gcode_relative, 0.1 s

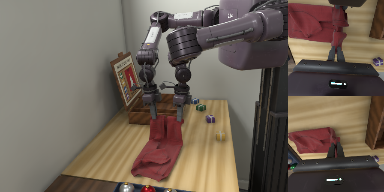R 443 -82 137, -8 6 -99, -44 -90 -1, 7. L 334 -27 139, 9 0 -100, -43 -90 -4, 7. Base. Camera 546 934 604, -6 -94 -33, -99 9 -8

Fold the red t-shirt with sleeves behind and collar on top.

T1 G91 G1 X5.3 Y11.5 Z3.6 A0.7 B-0.5 C-0.1 S5.9
T2 G91 G1 X5.6 Y11.9 Z3.9 A0.2 B-0.7 C0.0 S6.5
